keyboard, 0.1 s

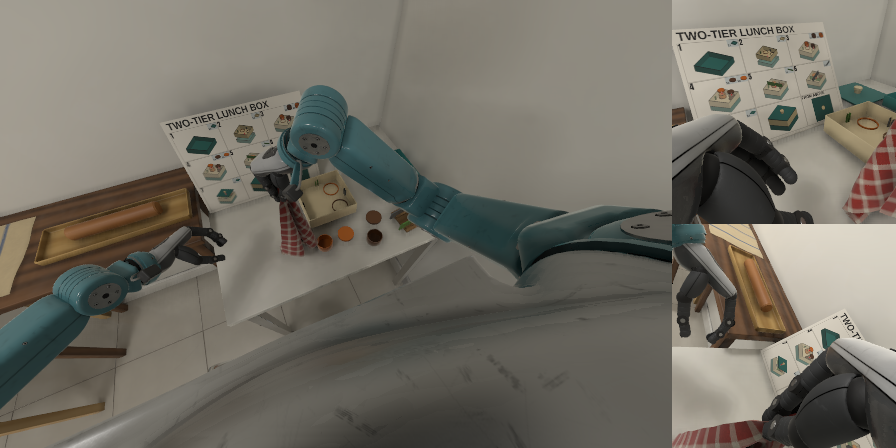R -121 383 297, 0 100 0, -89 0 45, 0, tips 15 41 125, 21 49 125, 5 48 125. L -287 507 227, 63 77 15, 23 0 -97, 28, tips 15 -26 124, 21 -68 125, 4 -68 126. Base. Head -23 59. Camera 1429, 0 86 51, 100 0 0

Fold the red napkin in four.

-
